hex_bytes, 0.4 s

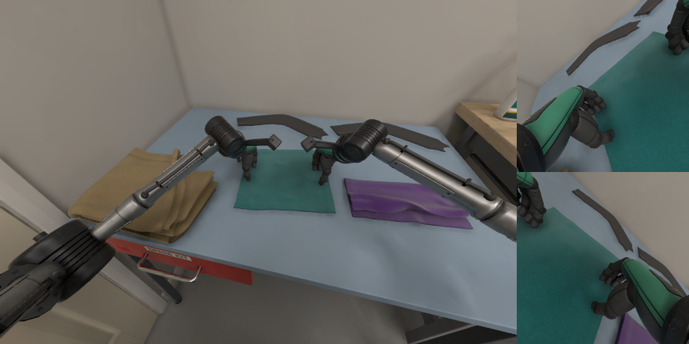R 169 404 431, -7 100 3, -1 -3 100, 45, tips 15 17 125, 21 77 125, 4 77 125, -13 77 122, -27 79 109. L -37 405 454, 4 100 2, -17 2 -98, 45, tips 15 -17 124, 21 -77 125, 4 -76 125, -12 -77 121, -28 -79 109. Base. Head 8 30. Camera 1223, -2 67 74, 100 3 0

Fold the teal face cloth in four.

8007FE82B80080080086380C7F47F38008008008008008008008008008008008007FE80181E80080080086D8008008008008008008007F37FE800800800800800800800800800800800
